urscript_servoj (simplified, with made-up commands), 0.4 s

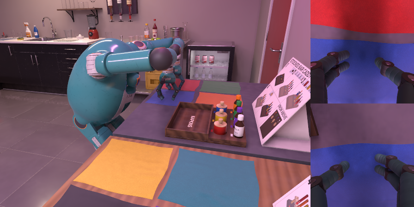R joints 122 40 -82 120 96 -82 -74, 351 12 35, 0 -1 -100, -100 0 0, 46, tips 0 -32 145, 12 30 146, -12 30 146. L joints 94 80 -60 141 -86 89 84, 346 200 34, 0 0 -100, 100 0 0, 46, tips 0 32 145, 12 -31 146, -12 -31 146. Torso joints 377. Base. Camera 665 -1117 485, -30 87 -38, 95 32 -2
right: servoj([2.1259, 0.6945, -1.4271, 2.0954, 1.6740, -1.4295, -1.2840])
right: rq_move(163)
right: set_thumb([0.000, -0.032, 0.145])
right: set_index([0.012, 0.030, 0.146])
right: set_middle([-0.012, 0.030, 0.146])
left: servoj([1.6423, 1.4031, -1.0390, 2.4682, -1.5042, 1.5520, 1.4624])
left: rq_move(163)
left: set_thumb([0.000, 0.032, 0.145])
left: set_index([0.012, -0.031, 0.146])
left: set_middle([-0.012, -0.031, 0.146])
set_torso([0.377])
set_base([0.000, 0.000, 0.0000])

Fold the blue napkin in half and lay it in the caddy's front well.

right: servoj([2.1061, 0.6864, -1.4438, 2.0974, 1.6412, -1.4167, -1.2770])
right: rq_move(162)
right: set_index([0.012, 0.031, 0.146])
right: set_middle([-0.012, 0.031, 0.146])
left: servoj([1.6155, 1.3961, -1.0539, 2.4712, -1.5468, 1.5370, 1.4656])
set_base([0.000, 0.000, -0.0002])
